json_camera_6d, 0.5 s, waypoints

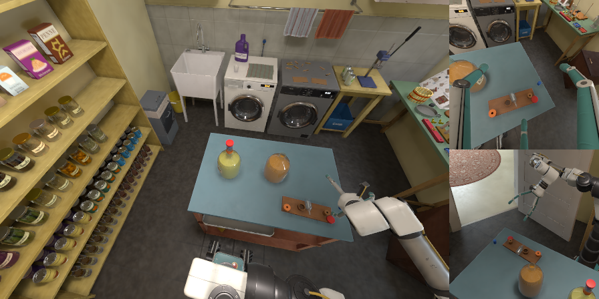R 520 198 741, 43 1 90, 55 79 -27, 175, tips 0 -96 200, 83 48 200, -83 48 200. Base. Camera 1070, -1 -58 -81
{"arm": {"position": [0.520, 0.198, 0.741], "rotation": [0.718, -0.609, -0.337, 0.548, 0.793, -0.267], "gripper": 0.175, "thumb": [0.000, -0.096, 0.200], "index": [0.083, 0.048, 0.200], "middle": [-0.083, 0.048, 0.200]}, "base": [0.000, 0.000, 0.000]}

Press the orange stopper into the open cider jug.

{"arm": {"position": [0.504, 0.262, 0.818], "rotation": [0.881, -0.430, -0.197, 0.352, 0.874, -0.335], "gripper": 0.175, "thumb": [0.000, -0.096, 0.200], "index": [0.083, 0.048, 0.200], "middle": [-0.083, 0.048, 0.200]}, "base": [0.000, 0.000, 0.000]}
